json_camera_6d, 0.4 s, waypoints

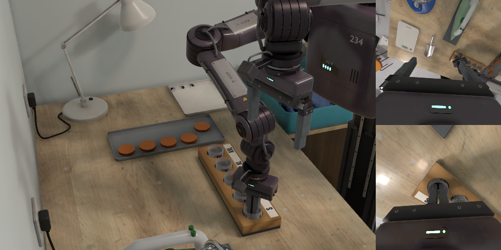R 175 232 1366, 1 84 54, -88 -25 41, 4. L 161 4 934, 1 85 53, -59 -43 68, 110. Base. Camera 1774, -1 -84 -53
{"right": {"position": [0.175, 0.232, 1.366], "rotation": [-0.476, 0.477, -0.739, -0.879, -0.245, 0.408], "gripper": 0.004}, "left": {"position": [0.161, 0.004, 0.934], "rotation": [-0.806, 0.323, -0.496, -0.592, -0.426, 0.685], "gripper": 0.110}, "base": [0.000, 0.000, 0.000]}

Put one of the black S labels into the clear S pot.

{"right": {"position": [0.174, 0.233, 1.367], "rotation": [-0.482, 0.473, -0.737, -0.876, -0.250, 0.413], "gripper": 0.019}, "left": {"position": [0.161, 0.004, 0.934], "rotation": [-0.806, 0.322, -0.497, -0.592, -0.425, 0.685], "gripper": 0.110}, "base": [0.000, 0.000, 0.000]}
